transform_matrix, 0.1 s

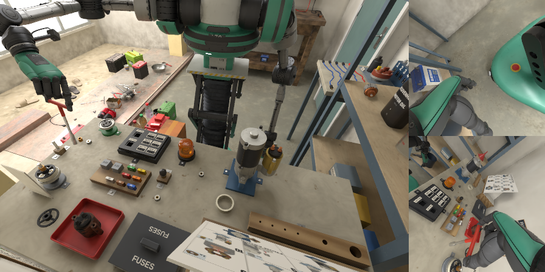R 503 -404 1121, 26 -6 -96, 23 97 0, 54, tips 16 0 125, 15 94 127, 6 45 63, -10 43 56, -22 42 50. L 51 312 489, -48 1 -88, -88 1 48, 96, tips 15 12 123, 21 -106 124, 4 -106 125, -13 -107 122, -28 -104 102. Base. Camera 879 110 1447, -70 -14 -70, -20 98 1
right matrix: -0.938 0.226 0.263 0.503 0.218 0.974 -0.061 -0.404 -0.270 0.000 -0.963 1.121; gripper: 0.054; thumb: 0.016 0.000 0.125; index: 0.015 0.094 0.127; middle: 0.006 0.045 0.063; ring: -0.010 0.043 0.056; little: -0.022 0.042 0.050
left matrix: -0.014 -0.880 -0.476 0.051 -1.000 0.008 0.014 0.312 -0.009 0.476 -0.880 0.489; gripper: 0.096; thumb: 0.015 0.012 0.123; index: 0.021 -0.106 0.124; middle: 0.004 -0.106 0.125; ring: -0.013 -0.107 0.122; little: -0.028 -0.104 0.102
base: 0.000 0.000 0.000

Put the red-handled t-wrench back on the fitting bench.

right matrix: -0.939 0.218 0.266 0.529 0.210 0.976 -0.059 -0.419 -0.272 0.000 -0.962 1.083; gripper: 0.039; thumb: 0.016 0.029 0.124; index: 0.016 0.065 0.127; little: -0.021 0.042 0.051
left matrix: -0.014 -0.879 -0.476 0.052 -1.000 0.008 0.015 0.312 -0.009 0.476 -0.879 0.489
